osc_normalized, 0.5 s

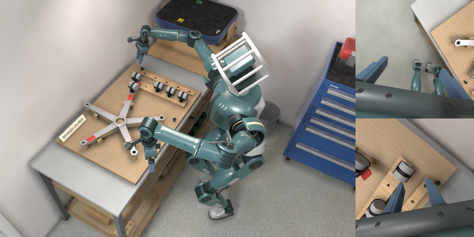R 444 -622 187, 25 5 -97, 16 -99 -1, 44. L 508 261 368, 0 0 -100, 0 -100 0, 110. Base. Camera 594 982 1476, -17 -63 -76, -98 21 5

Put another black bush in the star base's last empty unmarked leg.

[-0.145, -0.426, -0.279, 0.005, -0.179, -0.345, 0.19, 0.000, 0.000, 0.000, 0.000, 0.000, 0.000, -1.00, 0.000, 0.000, 0.000]
